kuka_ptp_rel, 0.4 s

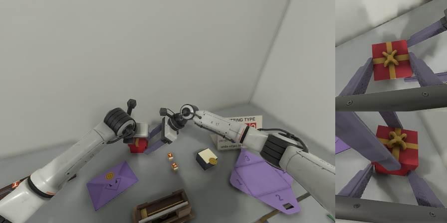R joints 55 36 -59 74 -88 56 -48, 601 -105 781, 25 65 -72, 93 -36 0, 82. L joints 60 3 -63 78 -148 78 41, 611 -66 830, 53 -21 -82, -36 -93 0, 78. Torso joints 298. Base. Camera 152 -32 1284, 76 -29 -58, -36 -93 0

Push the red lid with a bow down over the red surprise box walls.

R: PTP_REL {A1 -0.21, A2 0.48, A3 0.14, A4 0.32, A5 0.21, A6 0.04, A7 -0.22}
R: GRIP(86.6)
L: GRIP(74.9)
